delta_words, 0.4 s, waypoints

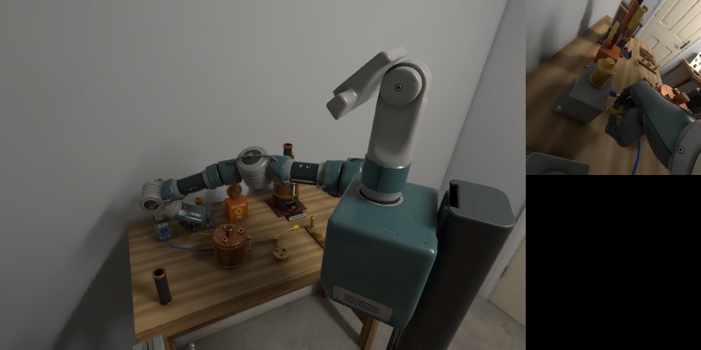R -226 663 787, 4 99 12, 95 -7 31, 0, tips 18 36 105, 19 57 107, 7 45 63, -11 43 56, -22 42 51. Base. Camera 701, 0 49 87, 100 0 0

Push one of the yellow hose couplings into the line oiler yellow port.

R down 2 away 5 tipaway 0 open 1t505526482i507473477m500500500r500500500l501500500 B500500500
